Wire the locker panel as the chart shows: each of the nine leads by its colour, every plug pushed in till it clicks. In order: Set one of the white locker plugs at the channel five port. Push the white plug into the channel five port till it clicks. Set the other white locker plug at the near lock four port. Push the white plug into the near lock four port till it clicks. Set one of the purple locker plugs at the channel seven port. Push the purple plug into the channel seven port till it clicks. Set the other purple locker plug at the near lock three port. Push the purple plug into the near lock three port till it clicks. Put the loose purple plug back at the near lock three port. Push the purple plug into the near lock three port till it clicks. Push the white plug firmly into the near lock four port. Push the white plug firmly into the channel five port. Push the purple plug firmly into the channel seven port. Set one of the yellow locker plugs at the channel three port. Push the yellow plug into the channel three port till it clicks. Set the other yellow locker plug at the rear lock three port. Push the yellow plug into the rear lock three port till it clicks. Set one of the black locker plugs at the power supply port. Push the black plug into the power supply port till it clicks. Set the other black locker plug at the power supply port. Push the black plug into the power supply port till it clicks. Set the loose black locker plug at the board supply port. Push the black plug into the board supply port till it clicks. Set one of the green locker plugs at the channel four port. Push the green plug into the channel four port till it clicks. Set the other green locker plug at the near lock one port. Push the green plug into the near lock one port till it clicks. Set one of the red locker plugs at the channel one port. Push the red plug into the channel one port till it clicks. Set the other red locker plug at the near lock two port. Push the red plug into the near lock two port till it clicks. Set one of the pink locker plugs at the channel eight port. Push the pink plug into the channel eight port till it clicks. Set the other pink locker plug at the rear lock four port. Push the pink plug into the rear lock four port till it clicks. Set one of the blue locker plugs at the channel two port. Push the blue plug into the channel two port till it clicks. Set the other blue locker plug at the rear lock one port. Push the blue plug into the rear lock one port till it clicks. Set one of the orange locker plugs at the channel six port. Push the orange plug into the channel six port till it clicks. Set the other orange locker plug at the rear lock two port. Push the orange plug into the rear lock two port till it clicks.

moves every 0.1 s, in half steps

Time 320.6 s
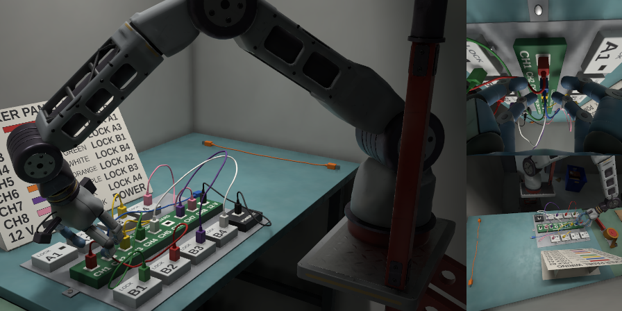C519 R440626475527586543415500553046t518470630i518531629m482520647r482480646e495514467

R500500500
Rm500492500r500507500
hold
Rm500492500r500508500
Rm500491499r500509499
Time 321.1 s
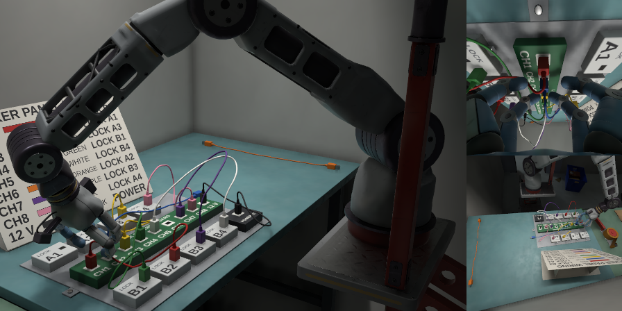C519 R440626475527586543415500553046t518470630i518531629m482513647r482486647e495514467

Rr500508499
Rm500495499
Rm500495499r500505499
Rm500493497r500508497
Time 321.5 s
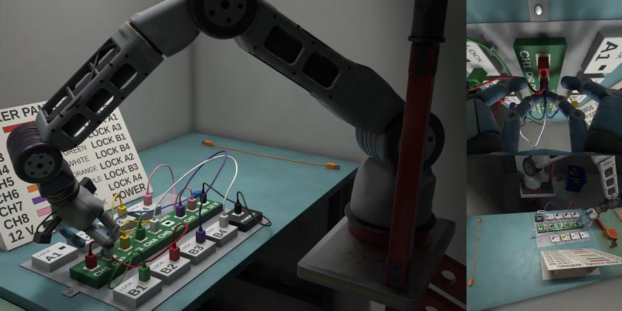C519 R440626475527586543415500553046t518470630i518531629m482509647r482491647e495514467

Rm500490496r500510496
Rm500488494r500512495
Rm500487494r500513494
hold
hold
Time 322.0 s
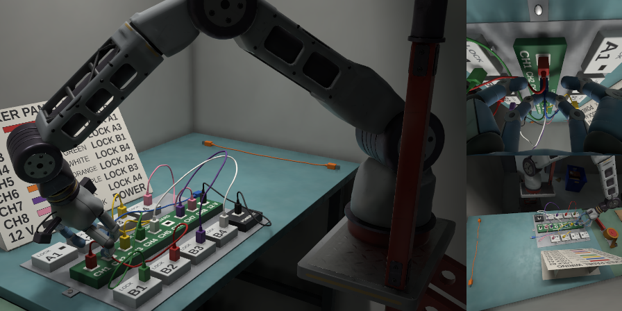C519 R440626475527586543415500553046t518470630i518531629m482509646r482491646e495514467

R500508500
R502514502
R502520502
R502524502m500496499r500504499
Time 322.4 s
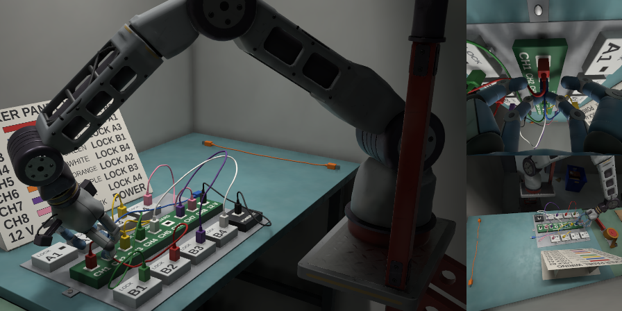C519 R440628475527586543415500553046t518469630i518531629m482509646r482492646e495514467

Rm500494498r500506498
Rm500492498r500508498
R500508500m500490498r500509498
R500500498m500491498r500508499
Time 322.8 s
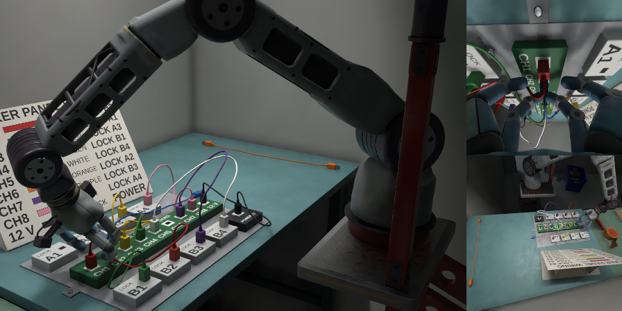C519 R440628475527586543415500553046t518469630i518531629m482508646r482491646e494515466

Rm500490498
Rm500497498r500504498
Rm500495497r500506497
hold
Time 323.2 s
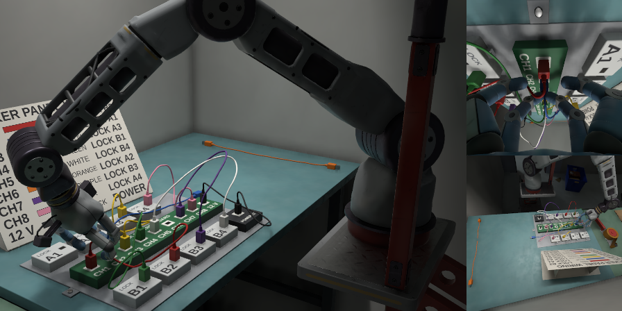C519 R440628475527586543415500553046t518470630i518531629m482509646r482491646e495515466

R500502500m500506499r500494499
hold
Rm500506499r500494499
Rm500509501r500491501
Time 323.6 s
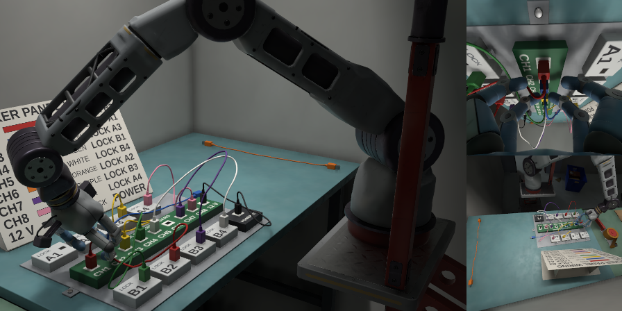C519 R440628475527586543415500553046t518469630i518531629m482514645r482486645e495515466

Rm500506501
Rr500495501
hold
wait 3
R495474493
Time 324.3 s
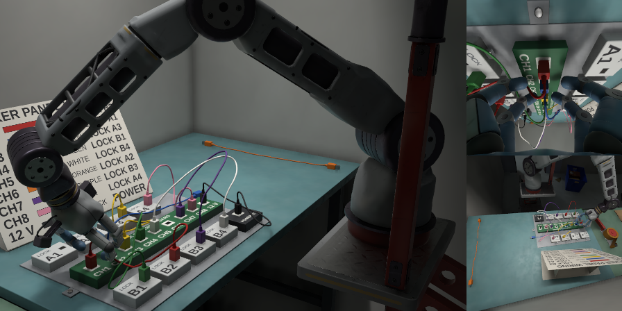C519 R440628475527586543415500553046t518470630i518531629m482519646r482480646e495515466

R490446485
R482412486
R478392499500498498500
R488388530490480483500
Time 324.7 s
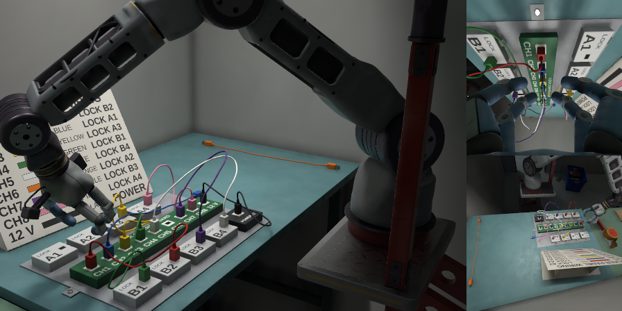C519 R436610473527586543415500553046t518470630i518531629m482519646r482480646e499509467

R502404560479458467500
R517426580472444455500
R530448585467436450500
R538466588466432446500
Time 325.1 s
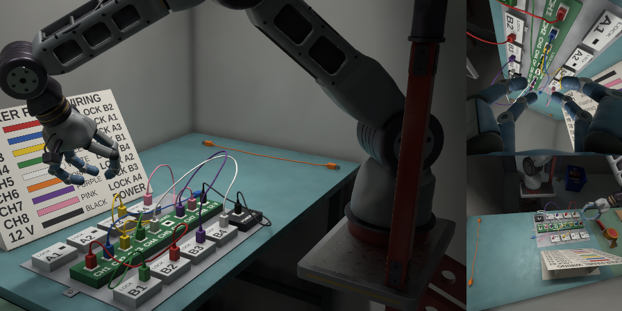C519 R440594488537585537407534514046t518470630i518531629m482519646r482480646e502502477

R542474585466430444500
R544482583464428444500
R544484581464428444500
R543488579464428444500
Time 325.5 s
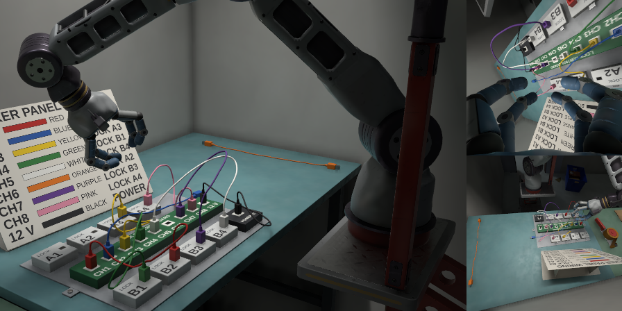C519 R449589506550578539436563456046t518470630i518531629m482519646r482480646e504500485

R543492579464428444500
R542494581464428444500
R542498581466428444500
R542502581466428444500
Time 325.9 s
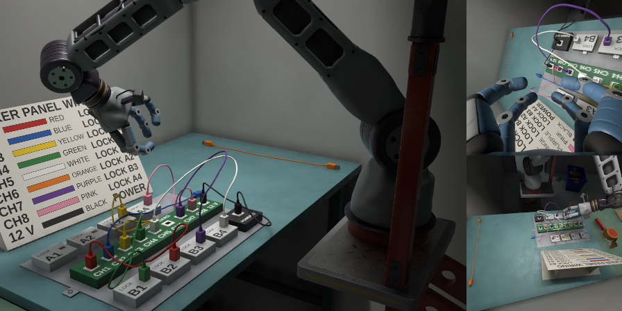C519 R459587524557567548498560420046t518470630i518531629m482519646r482480646e505498491

R540506583464428444500
R541514591464428444500
R545520595464430446500
R548530598467434450500
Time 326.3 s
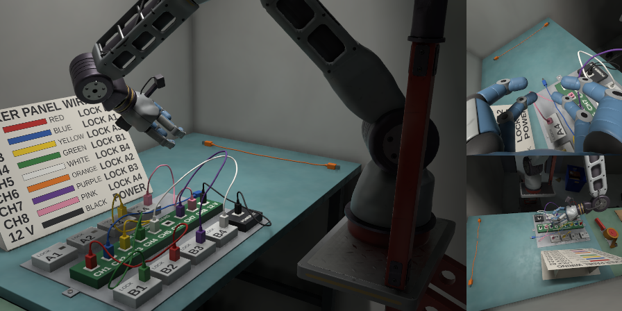C519 R468590544554559560559525423046t518470630i518531629m482519646r482480646e509495497

R553542602472442455500
R554558596482464472500
R552574586
R542594571500496500500
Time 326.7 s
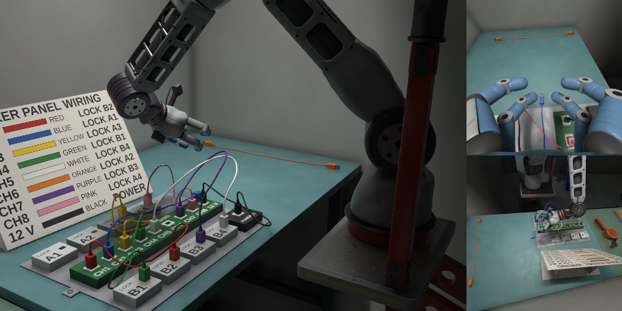C519 R479602565549557566581499441046t518470630i518531629m482519646r482480646e510496507

R533604552
R520592528
R508570511
R500538502
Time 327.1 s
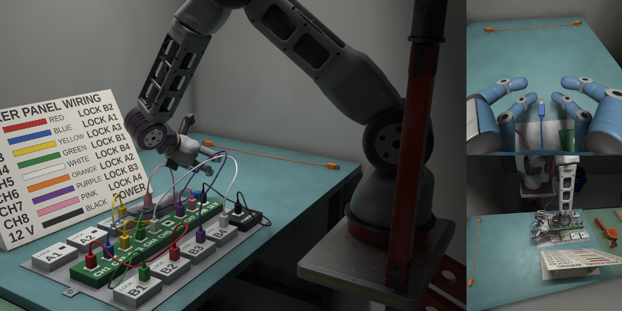C519 R484621572548557567581500442046t518470630i518531629m482519646r482480646e503506514

hold
hold
hold
hold
R500508500498500502500
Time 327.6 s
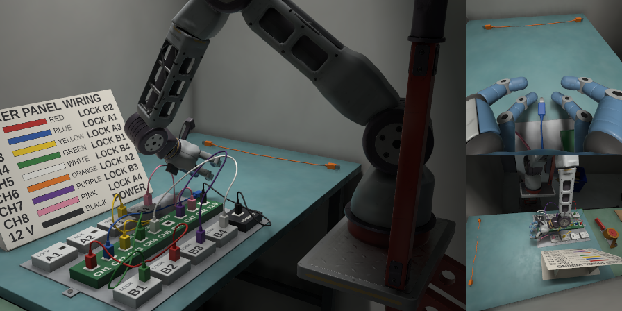C519 R484622572548557567581500442046t518470630i518531629m482519646r482480646e502506514

R500518498
R496528499496500503500
R492536497494500503500
R489538495
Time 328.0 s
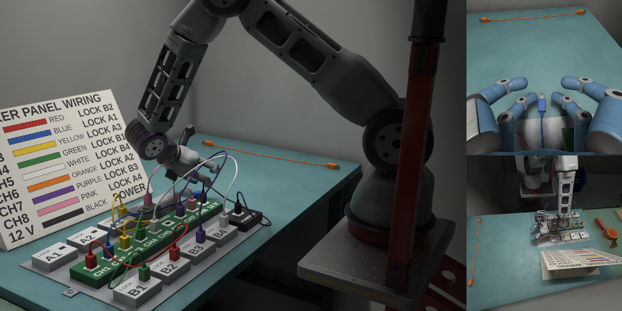C519 R483628572547560565581500442046t518470630i518531629m482519646r482480646e500509515

R487536496
R487530496
R491522495
hold
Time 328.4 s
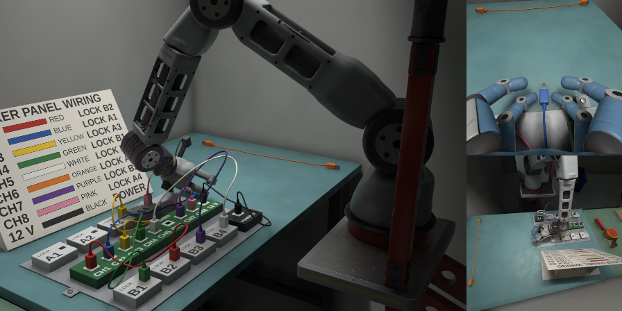C519 R481634571547560565581500441046t518470630i518531629m482519646r482480646e496515516

hold
R500500500
hold
Rm500493501r500507500
Rm500486495r500514495
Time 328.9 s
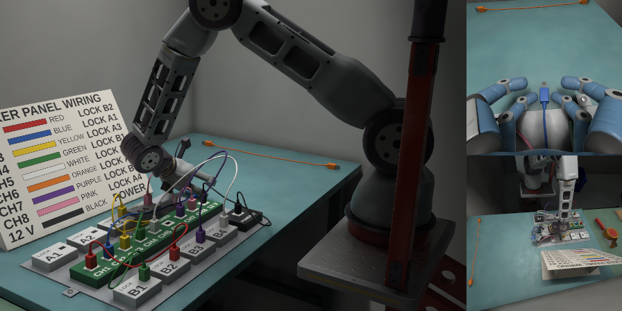C519 R481635571547560565581500442046t518470630i518531629m482517647r482483647e496515516

hold
Rm500486494r500513494
Rm500487494r500513494
hold
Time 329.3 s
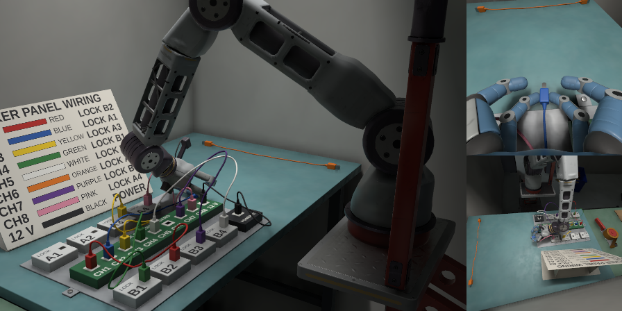C519 R481635571547560565581500442046t518469630i518531629m482513645r482486645e496515516

hold
hold
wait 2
R504474497501500504500
R507444493501498506500
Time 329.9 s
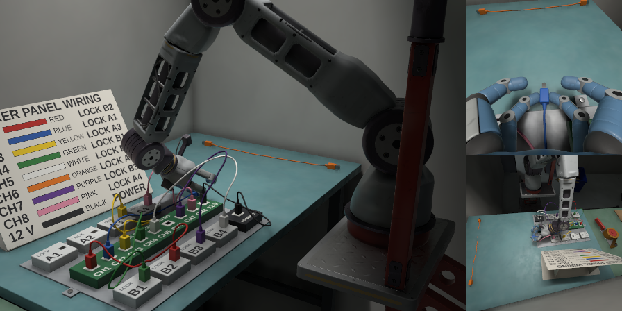C519 R481631570545561565581502442046t518469630i518531629m482513645r482486645e497513515

R504410485504496512500
R499392476504494516500
R495386466506484525500
R489396461507472533500
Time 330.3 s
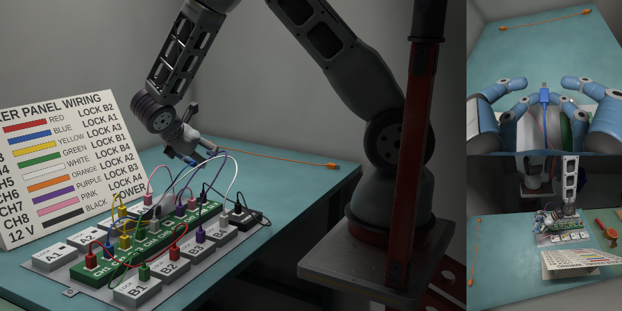C519 R480609565529564571585517450046t518470630i518531629m482513645r482486645e512494507

R484410458506466540500
R480426458500466542500
R476434459496466543500
R474440457492466544500
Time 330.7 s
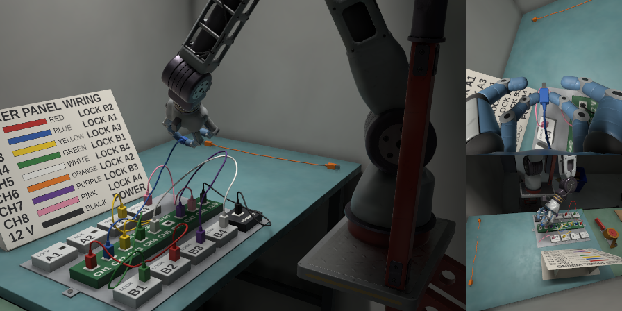C519 R474593556489567573585544472046t518470630i518531629m482513645r482486645e536478498

R469448454486466544500
R467450452480466543500
R461454449471470540500
R456456446461476540500
